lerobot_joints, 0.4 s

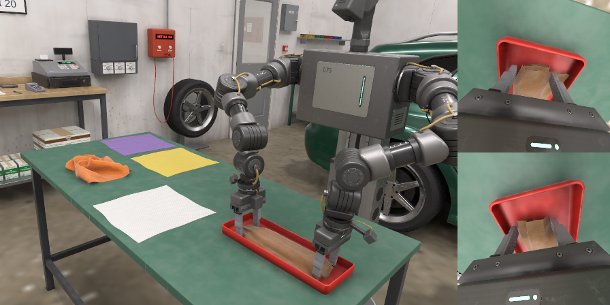R joints 82 0 -113 70 -62 2 72, 544 -24 827, 0 7 -100, -100 1 0, 66. L joints 80 32 -107 89 -63 -5 55, 528 239 826, 0 -9 -100, 100 -1 0, 67. Torso joints 785. Base. Camera 1288 619 1389, -67 -67 -31, -72 69 5
{"right_j1.pos": 82.4, "right_j2.pos": 0.4, "right_j3.pos": -113.3, "right_j4.pos": 69.9, "right_j5.pos": -61.5, "right_j6.pos": 2.1, "right_j7.pos": 71.7, "right_grip.pos": 60, "left_j1.pos": 80.0, "left_j2.pos": 32.2, "left_j3.pos": -107.1, "left_j4.pos": 88.9, "left_j5.pos": -63.0, "left_j6.pos": -5.1, "left_j7.pos": 55.4, "left_grip.pos": 61, "t1.pos": 785.0, "forward.pos": 0.0, "left.pos": 0.0, "turn_left.pos": 0.0}

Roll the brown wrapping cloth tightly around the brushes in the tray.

{"right_j1.pos": 81.4, "right_j2.pos": 0.0, "right_j3.pos": -113.7, "right_j4.pos": 68.6, "right_j5.pos": -60.8, "right_j6.pos": 1.8, "right_j7.pos": 71.0, "right_grip.pos": 60, "left_j1.pos": 79.1, "left_j2.pos": 31.8, "left_j3.pos": -107.3, "left_j4.pos": 87.8, "left_j5.pos": -62.3, "left_j6.pos": -5.5, "left_j7.pos": 54.8, "left_grip.pos": 61, "t1.pos": 785.0, "forward.pos": 0.0, "left.pos": 0.0, "turn_left.pos": 0.0}
